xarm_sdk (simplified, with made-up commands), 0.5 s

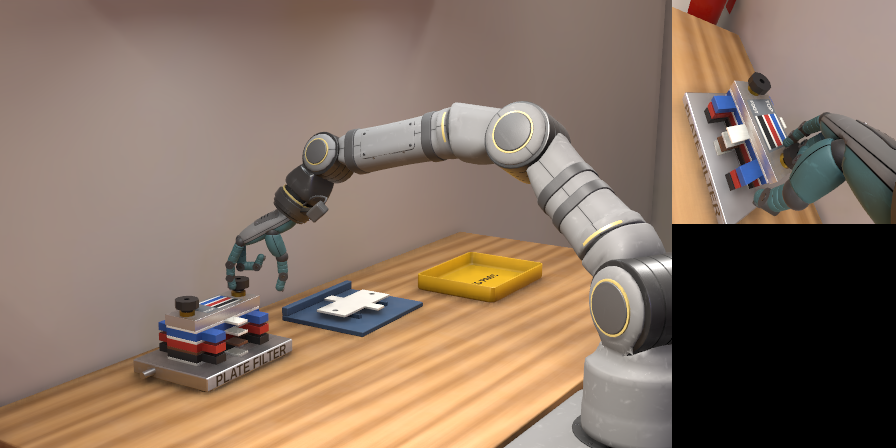R 649 -19 916, 0 0 -100, 86 51 0, 37, tips 12 7 104, 14 78 104, 5 36 62. Base. Camera -312 1111 1337, 57 -79 -22, -81 -59 0
arm.set_servo_cartesian([648.9, -18.7, 916.2, 179.9, -0.1, 120.4])
arm.set_gripper_position(393)
arm.move_thumb(12.4, 7.5, 104.5)
arm.move_index(13.6, 78.3, 104.4)
arm.move_middle(5.3, 36.4, 62.3)
base.move(0.0, 0.0, 0.0)

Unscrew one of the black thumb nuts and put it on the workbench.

arm.set_servo_cartesian([660.5, -49.3, 917.1, 180.0, -0.1, 120.4])
arm.set_gripper_position(334)
arm.move_thumb(12.3, 7.6, 104.5)
arm.move_index(13.3, 66.8, 105.4)
arm.move_middle(5.3, 36.5, 61.8)
base.move(-0.1, -0.2, 0.0)
